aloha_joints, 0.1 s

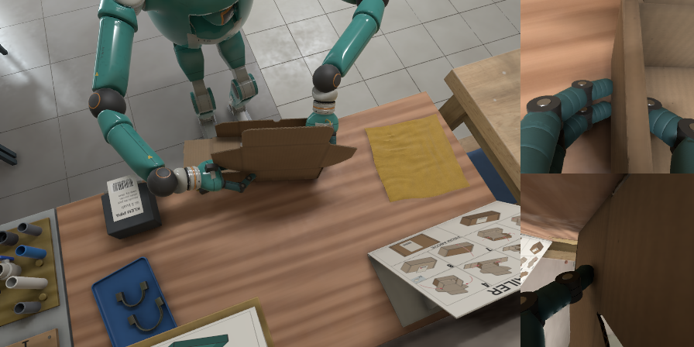R joints 89 50 -36 60 -54 70 8, 672 -86 840, 7 92 -38, -99 1 -16, 0, tips 0 -19 143, 12 -1 143, -12 -7 142. L joints 110 63 -76 95 -119 51 -41, 705 120 803, 63 -25 -73, -35 -93 2, 6, tips 0 21 144, 12 -2 145, -12 -2 145. Torso joints 304. Base. Camera 975 -185 1646, -33 14 -93, 38 93 1
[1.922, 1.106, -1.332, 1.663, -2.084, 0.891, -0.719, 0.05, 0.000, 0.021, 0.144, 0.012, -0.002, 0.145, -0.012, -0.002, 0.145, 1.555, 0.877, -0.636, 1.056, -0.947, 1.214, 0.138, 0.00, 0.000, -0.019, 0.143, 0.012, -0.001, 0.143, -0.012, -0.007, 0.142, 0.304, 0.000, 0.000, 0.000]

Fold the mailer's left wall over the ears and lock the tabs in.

[1.891, 1.088, -1.347, 1.669, -2.176, 0.875, -0.656, 0.00, 0.000, 0.020, 0.144, 0.012, 0.000, 0.145, -0.012, 0.000, 0.145, 1.552, 0.861, -0.652, 1.031, -0.955, 1.232, 0.129, 0.00, 0.000, 0.005, 0.132, 0.012, -0.014, 0.136, -0.012, -0.017, 0.135, 0.303, 0.000, 0.000, 0.000]
